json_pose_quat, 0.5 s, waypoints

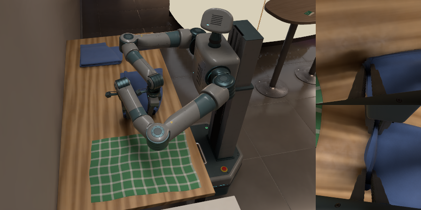R 427 98 816, 11 -13 -99, 0 -99 13, 14. L 548 98 816, -7 -14 -99, 1 -99 14, 13. Base. Camera 605 1250 1972, -14 -72 -68, -98 19 0
{"right": {"position": [0.427, 0.098, 0.816], "rotation": [0.065, 0.996, 0.004, 0.053], "gripper": 0.014}, "left": {"position": [0.548, 0.098, 0.816], "rotation": [0.069, 0.997, 0.003, -0.033], "gripper": 0.013}, "base": [0.000, 0.000, 0.000]}

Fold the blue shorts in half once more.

{"right": {"position": [0.427, 0.094, 0.812], "rotation": [0.070, 0.996, 0.005, 0.052], "gripper": 0.007}, "left": {"position": [0.548, 0.095, 0.812], "rotation": [0.071, 0.997, 0.003, -0.037], "gripper": 0.005}}
